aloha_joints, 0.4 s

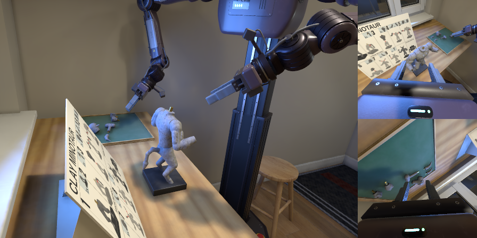R joints 35 79 -123 102 47 -26 -52, 303 -431 111, 69 -12 -71, 60 65 47, 44. L joints 45 64 -67 113 -35 3 -125, 469 84 316, 28 -74 -62, -94 -35 -1, 59. Torso joints 945. Base. Camera 1006 368 474, -76 -55 -36, -61 79 8
[0.787, 1.110, -1.165, 1.978, -0.609, 0.060, -2.181, 0.54, 0.603, 1.378, -2.151, 1.788, 0.823, -0.461, -0.911, 0.40, 0.945, 0.000, 0.000, 0.000]

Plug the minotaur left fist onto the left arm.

[0.787, 1.110, -1.166, 1.977, -0.610, 0.060, -2.180, 0.54, 0.521, 1.290, -2.183, 1.624, 0.946, -0.544, -1.118, 0.40, 0.945, 0.000, 0.000, 0.000]
